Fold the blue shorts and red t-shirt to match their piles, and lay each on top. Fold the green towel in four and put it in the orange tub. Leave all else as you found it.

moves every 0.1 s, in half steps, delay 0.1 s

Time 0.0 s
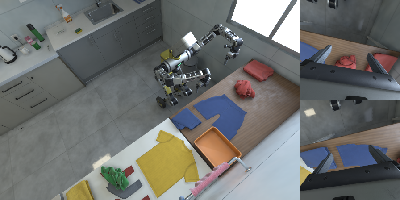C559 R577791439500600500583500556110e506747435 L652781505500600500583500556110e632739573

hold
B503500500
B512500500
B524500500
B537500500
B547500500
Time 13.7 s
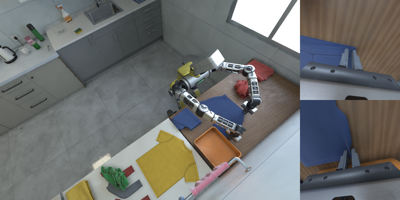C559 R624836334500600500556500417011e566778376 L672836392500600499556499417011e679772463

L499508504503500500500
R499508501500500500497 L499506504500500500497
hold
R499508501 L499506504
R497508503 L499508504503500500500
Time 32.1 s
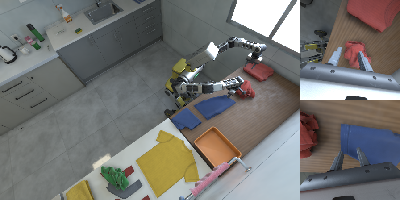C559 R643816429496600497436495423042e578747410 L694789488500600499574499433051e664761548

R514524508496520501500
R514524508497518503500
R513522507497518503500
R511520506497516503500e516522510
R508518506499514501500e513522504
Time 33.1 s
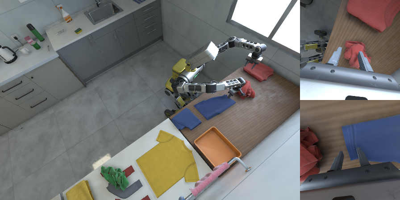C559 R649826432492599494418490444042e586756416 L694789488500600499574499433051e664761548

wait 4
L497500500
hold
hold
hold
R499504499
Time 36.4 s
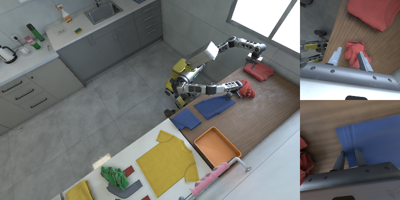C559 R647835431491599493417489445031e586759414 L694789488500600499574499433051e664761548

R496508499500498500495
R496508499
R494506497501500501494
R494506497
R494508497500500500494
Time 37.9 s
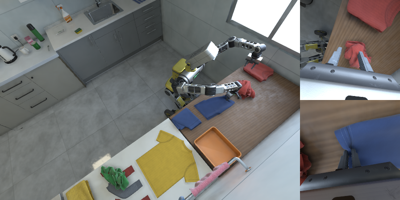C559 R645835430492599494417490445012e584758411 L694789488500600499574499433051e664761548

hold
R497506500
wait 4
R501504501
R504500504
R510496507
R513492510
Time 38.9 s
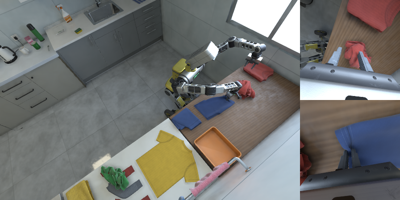C559 R645835430491599494417489445012e585758412 L694789488500600499574499433051e664761548

R514488511
R513486510500498500500e507510507
R510484507e504510501
R507484504e503506500
R503482500
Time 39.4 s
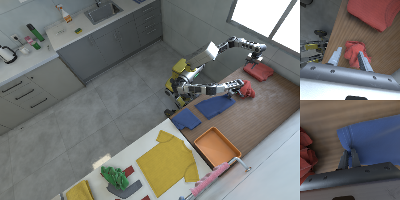C559 R648831432491599494418489444011e586760414 L694789488500600499574499433051e664761548

R497482497
R493478496
R492476494501500499500
R489474492
R484472490
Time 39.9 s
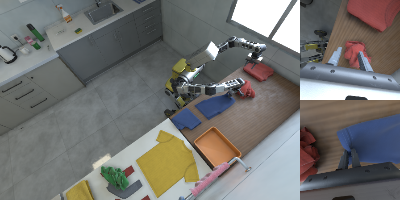C559 R647825431492600494418490444011e585757412 L694789488500600499574499433051e664761548

R482472487501500499500
R482472487
R480470486503500500500
R477470486501500499500
R477472486501500499500
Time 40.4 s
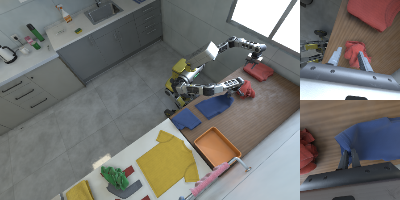C559 R642817428493600496418492444011e579751407 L694789488500600499574499433051e664761548

R479474484501500499500
R479476484503500497500
R476478484
R476480484503502497500
R475482483504502496500
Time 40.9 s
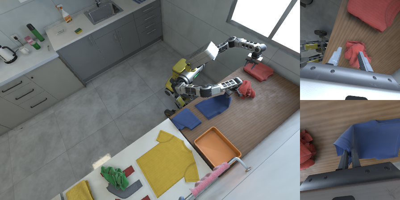C559 R636811424495600497418495444011e572746402 L694789488500600499574499433051e664761548

R472480480504500493500
R467480479506500492500
R466482477507500490500
R465482476507500490500
R465482476507500490500
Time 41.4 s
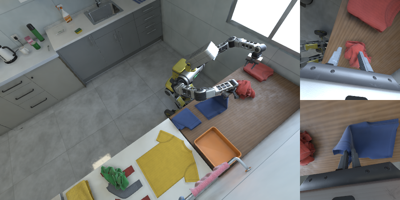C559 R628806418503600502417504444011e560743393 L694789488500600499574499433051e664761548

R467484476507500490500
R470486479507500490500
R473488482507500493500e452498480
R477490486506500494500
R483492489503500494500
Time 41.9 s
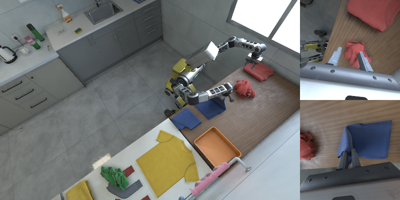C559 R620802413511599508418514445012e545742385 L694789488500600499574500433051e664761548

R490494493
hold
hold
hold
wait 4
R492504494503500497500
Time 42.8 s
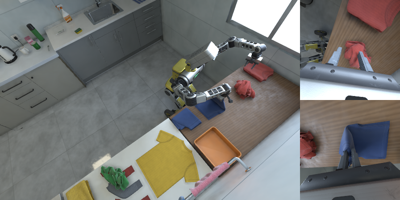C559 R618801411514599510418517445012e541742383 L694789488500600499574499433051e664761548

R483508489504500496500
R475510483504500493500
R472512483504500493500
R469512480504500493500
R466514477506500492500
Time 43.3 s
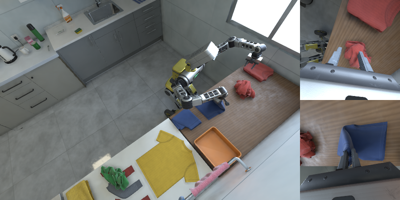C559 R612803408519597513419523445012e534745380 L694789488500600499574499433051e664761548

R465516476506500492500
R465516476506500492500
R466516477506500492500
R467516479507500493500
R470518479507500493500
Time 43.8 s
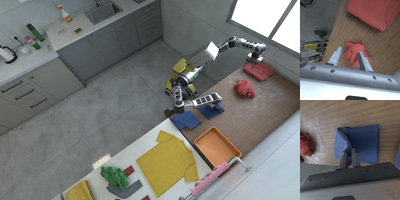C559 R603807402526595518421532447012e519752375 L694789488500600499574499433051e664761548

R472518480506500492500
R472518483504500493500
R475520483504500493500
R476524484504500493500
R476526484504500493500
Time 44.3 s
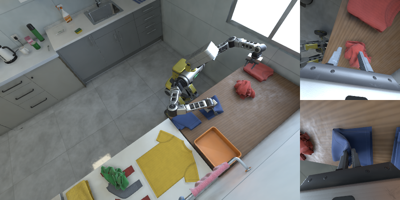C559 R596812397533592522424540449012e506761373 L694789488500600499574499433051e664761548

R476528484504500493500
R477528483504500493500
R477528486506500494500
R479528487506500494500
R479528487504500493500
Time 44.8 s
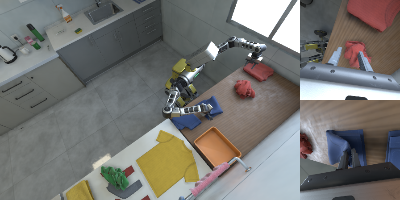C559 R589820392540588527427548451012e496769374 L694789488500600499574499433051e664761548

R482526487504500493500
R483522489503500494500
R484520490503500497500
R489516492503500497500
R492514494503500497500
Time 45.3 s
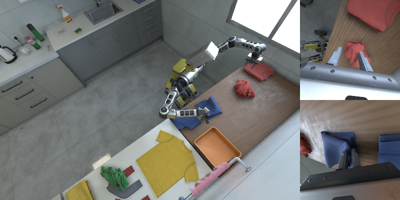C559 R584827389544585530430553452012e489775376 L694789488500600499574499433051e664761548

R494508497
hold
hold
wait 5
R499498499500500500506
hold
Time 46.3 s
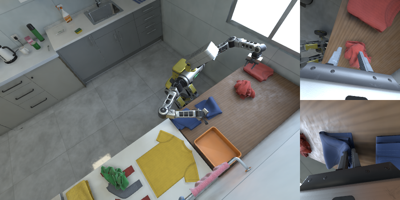C559 R583828389545584531431554453012e487777377 L694789488500600499574499433051e664761548

R499498499500500500510
hold
R499498499500502500506
hold
R501498499
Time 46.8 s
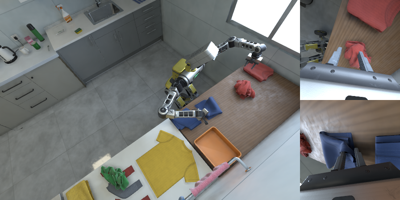C559 R583828388545584531430554453029e487777377 L694789488500600499574499433051e664761548

R504500496
R507500490
R508500486
R511500483e514488494
R514500480
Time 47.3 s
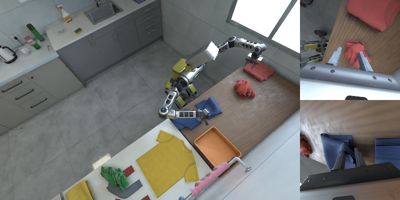C559 R584827386545584530430554453029e488776377 L694789488500600499574499433051e664761548

R514498477
R514500477
R514500477
R514500480
R511500483
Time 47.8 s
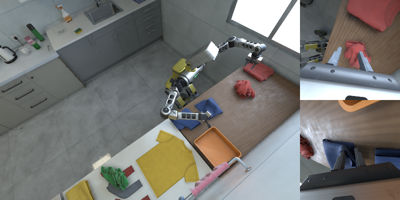C559 R588827381545584531430554453029e492774375 L694789488500600499574499433051e664761548

R507500487
R504496490
R499492490
R492486489
R486482486497500500500
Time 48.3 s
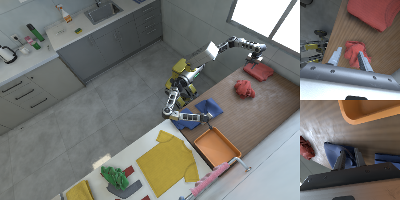C559 R590827377545584531430554453029e495773374 L694789488500600499574499433051e664761548

R483476486497500503500
R482472484497500503500
R483472486497500503500
R487474490499500504500
R493474496497500506500
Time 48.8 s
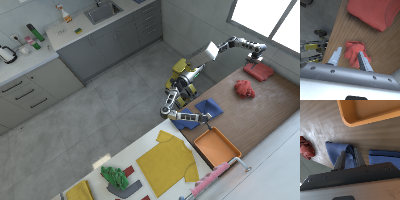C559 R586821374544585529429552452029e491773375 L694789488500600499574499433051e664761548

R497476503496500507500
R503476511494500508500
R508476520493500510500
R510476527492500511503e521468499
R513474533490500513500
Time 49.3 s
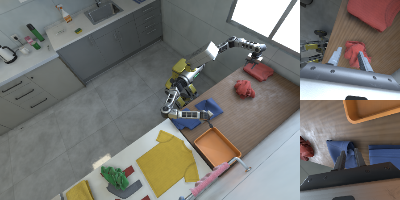C559 R585813375537589525426545450029e494770375 L694789488500600499574499433051e664761548

R514474537490500516500
R516474541490500516500
R516474544490500516503
R517474545489500517500
R518476547490500518500
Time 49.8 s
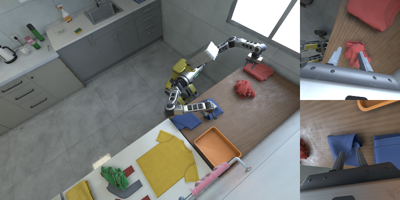C559 R589806385525596516421529447035e503759375 L694789488500600499574499433051e664761548

R518476547490500516500
R517476545490500516504
R516478544490500516500
R516480538492500514500
R514484534492500511500
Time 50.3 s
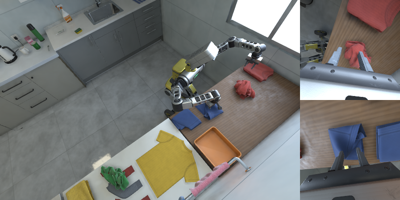C559 R593800397509599506417511445039e518747377 L694789488500600499574499433051e664761548

R510486530493500510500
R509488523494500508500e530474518
R506492514497500506500
R503496506
hold
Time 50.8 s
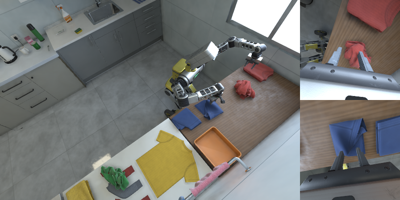C559 R596796405501600500417500445039e527740382 L694789488500600499574499433051e664761548

R500500500
hold
R497504497500504500500
R492512492500512500500
R487520487500522500500
R486524483500528500500
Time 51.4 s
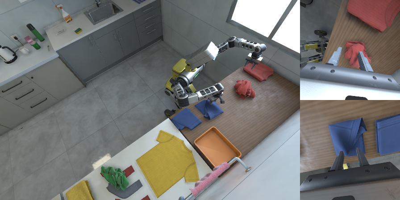C559 R596797404500600500416500446039e527740382 L694789488500600499574499433051e664761548

R483526480500532500500
R482528479500534500500
R479530479500536500500
R479532479500538500500
R479534476500540500500
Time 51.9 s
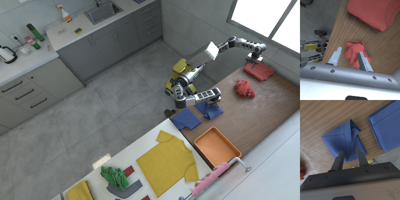C559 R591805399500600500403500476039e521743380 L694789488500600499574499433051e664761548

R479534476500540500500e479508496
R480534477500536500497e480506497
R482534479500534500497e482516493
R482534482501530501497e483530486
R484532484500526500500e486530486
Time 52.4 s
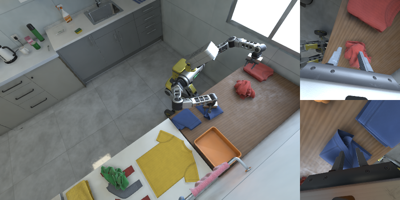C559 R586813393501600500400501508036e515747378 L694789488500600499574499433051e664761548

R490530487500520500500e492524489
R492528492500512500500e494520492
R494528494500506500500e497520492
R497526497e503522492
R500524497e504518493
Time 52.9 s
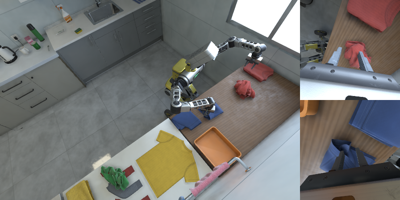C559 R582822390500600500404500527036e513753375 L694789488500600499574499433051e664761548

R499526499
R500526500
R500524500
R500522500
R499522499
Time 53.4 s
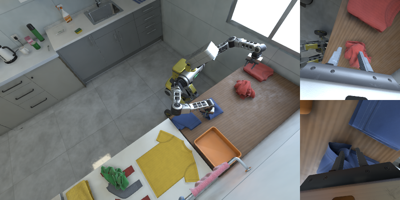C559 R582829389500600500404500527036e514757373 L694789488500600499574499433051e664761548

R499518499
R500514500
R500508500e501512496
R500504500
hold
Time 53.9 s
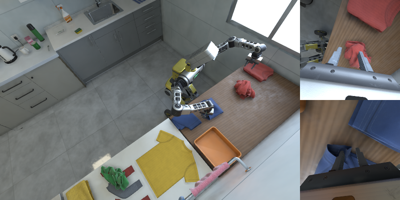C559 R582833389500600500404500527036e514759372 L694789488500600499574499433051e664761548

hold
R501500499500500500493
R501500499500500500486
R503500500
R503500500500500500490
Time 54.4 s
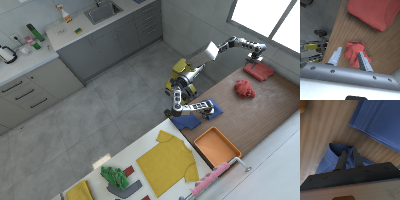C559 R582833389500600500404500527022e514760372 L694789488500600499574499433051e664761549

R504500499500500500490
R504502499500500500496
hold
R501500499500500500495
R501500499
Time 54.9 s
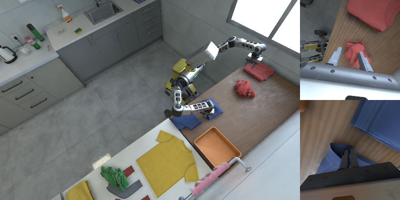C559 R583834389500600500404500527005e515760372 L694789488500600499574499433051e664761549

R503500500
hold
R501500499
hold
hold
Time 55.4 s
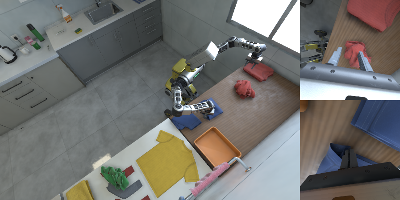C559 R584834389500600500404500527003e516760372 L694789488500600499574499433051e664761549

R499498501
R494496503
R493494504499502501500
R493494504
R492494506
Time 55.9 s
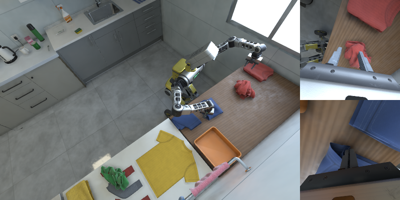C559 R583833389500600500404500528003e515760372 L694789488500600499574499433051e664761549

R490496504
R489498506500502500500
R489500506500506500500
R487500507500510500500
R486500508501514501500
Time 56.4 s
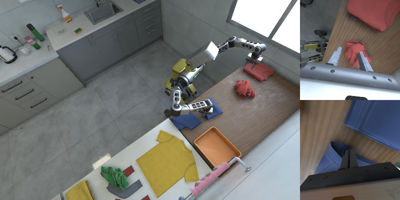C559 R580832391500600500405500531003e512760372 L694789488500600499574499433051e664761549

R486500508501518501500
R486500508500520500500
R486500508500522500500
R484502510500524500500
R484502510500524500500
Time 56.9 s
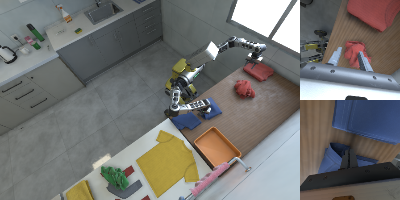C559 R576832393500600500411500545003e509760373 L694789488500600499574499433051e664761549

R486500508500522500500
R489500506499520501500
R490500507500518500500
R492500506501514501500
R493500504501510501500
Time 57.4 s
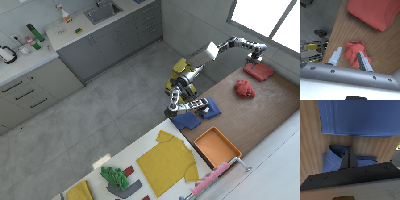C559 R573832395500600500422500562003e506761373 L694789488500600499574499433051e664761549

R497500503500506500500
hold
hold
R500500500500500500510
hold
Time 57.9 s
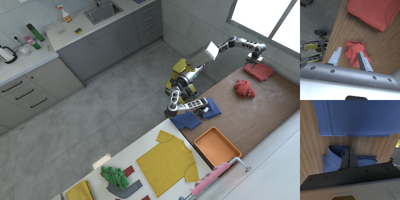C559 R572832396500600500425500566003e505761373 L694789488500600499574499433051e664761549

hold
R500500500500500500503
R499498501
hold
R497496500
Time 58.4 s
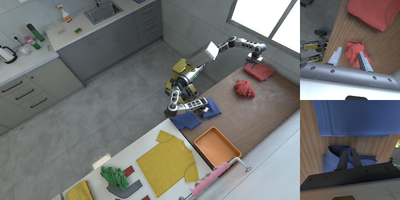C559 R572832396500600500425500566016e505761373 L694789488500600499574499433051e664761549

R497490500
R497484500e494490506
R497480500
R496476501
R496474501
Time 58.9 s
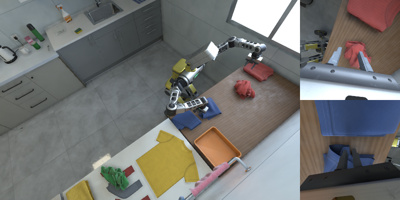C559 R571829396500600500425500566016e504760374 L694789488500600499574500433051e664761548

R496474501
R497474503500498500500
R500476506
R503478508500498500505
R508478514500496500500
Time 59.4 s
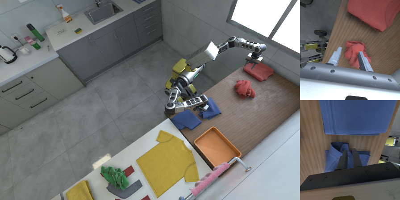C559 R570822397500600500424500565016e502758375 L694789488500600499574499433051e664761548

R511476520500494500505
R514476523500492500500
R517476525500490500506
R521476527500488500500
R523476531500488500506
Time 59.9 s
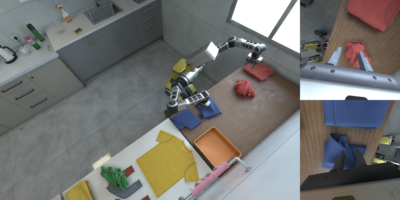C559 R574815403500600500420500560032e507753376 L694789488500600499574499433051e664761548

R524476533500488500500e534468508
R523478531500488500506e533470510
R521480530500488500500e531476508
R523482528503488500504e530480510
R523482525501490499500e528484508
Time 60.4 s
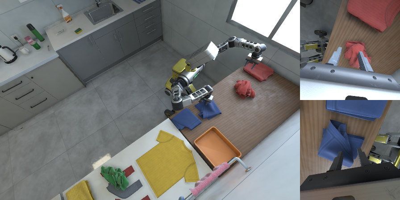C559 R580809411500600499413500550048e516746378 L694789488500600499574499433051e664761549

R517484523500492500500e524486507
R513488518500494500500
R510492513500494500500
R506496508
R503498503500500500503
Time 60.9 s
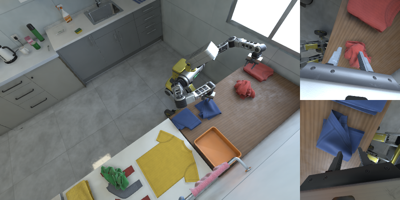C559 R584805416500600500410500544048e522742380 L694789488500600499574499433051e664761548

R500500500
hold
hold
hold
hold
hold
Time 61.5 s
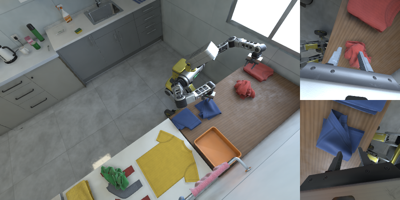C559 R584805416500600500410500544051e522742380 L694789488500600499574499433051e664761549

hold
R503502503500492500500
R504504504500484500500
R507506507500478500500
R507508507500474500503
R508508508501470499500
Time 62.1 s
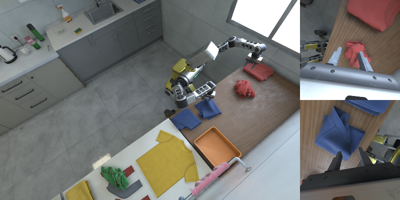C559 R585806417500600500406500535051e524742380 L694789488500600499574499433051e664761549

R510508510501468499500
R510510510500466500500
R510510510500464500500
R510510510500464500500
R510510513500464500503
